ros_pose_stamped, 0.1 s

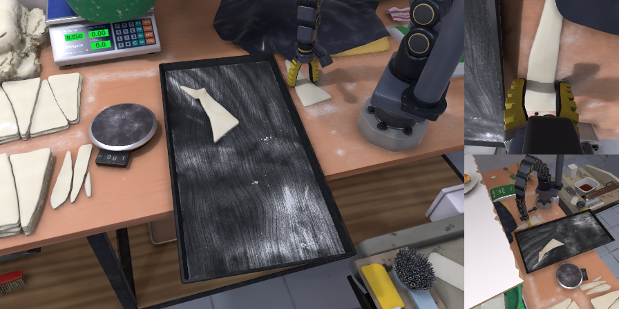R 267 -55 17, -10 9 -99, -66 -75 0, 48. Camera 2 846 740, 31 -58 -75, -87 -49 1
pose: {position: {x: 0.2672, y: -0.0546, z: 0.0168}, orientation: {x: -0.933, y: 0.353, z: 0.063, w: 0.024}}
gripper: {position: 0.0476}

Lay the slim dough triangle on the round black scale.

pose: {position: {x: 0.2685, y: -0.0527, z: 0.0158}, orientation: {x: -0.933, y: 0.353, z: 0.063, w: 0.030}}
gripper: {position: 0.0146}
